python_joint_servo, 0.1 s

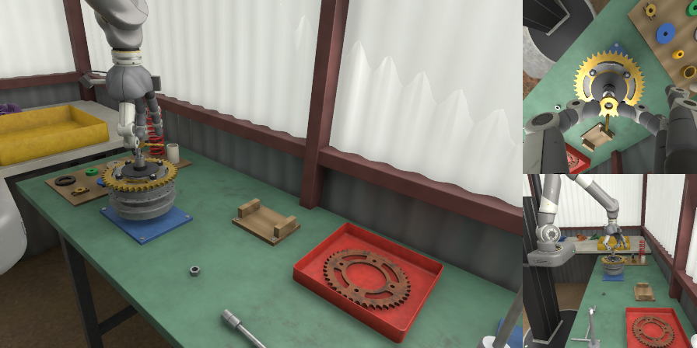R joints -51 10 -28 125 -8 55 -48, 434 171 948, 0 -1 -100, 61 80 0, 24, tips 0 -26 158, 30 101 174, 0 21 160, -30 95 176. Torso joints 705. Base. Camera 140 -581 1243, 61 66 -44, 75 -66 5
arm.servo_j([-0.895, 0.175, -0.497, 2.174, -0.146, 0.954, -0.842])
arm.gripper.move(0.024)
arm.move_thumb(0.000, -0.026, 0.158)
arm.move_index(0.030, 0.101, 0.174)
arm.move_middle(0.000, 0.021, 0.160)
arm.move_ring(-0.030, 0.095, 0.176)
torso.move(0.705)
base.move(0.000, 0.000, 0.000)

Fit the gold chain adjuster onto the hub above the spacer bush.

arm.servo_j([-0.890, 0.175, -0.495, 2.183, -0.132, 0.938, -0.853])
arm.gripper.move(0.009)
arm.move_thumb(0.000, -0.017, 0.154)
arm.move_middle(0.000, 0.008, 0.154)
